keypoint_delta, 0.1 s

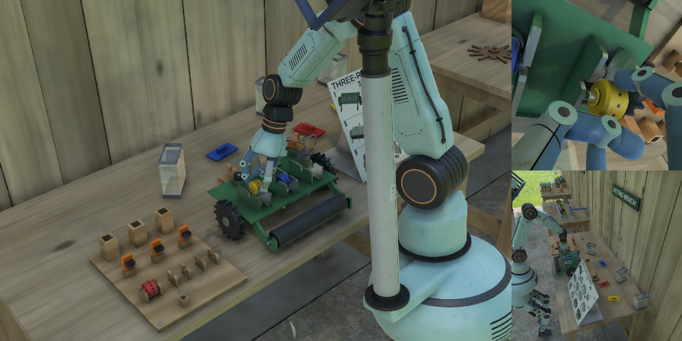R -22 931 1362, -24 95 -18, -76 -30 -58, 39, tips 0 28 103, 23 12 146, -24 13 147. Base. Camera 1054, -2 55 84, 100 4 0

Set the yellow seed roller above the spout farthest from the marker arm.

R500506500489496491511504509t500500500i492498498m507499498 B500500500
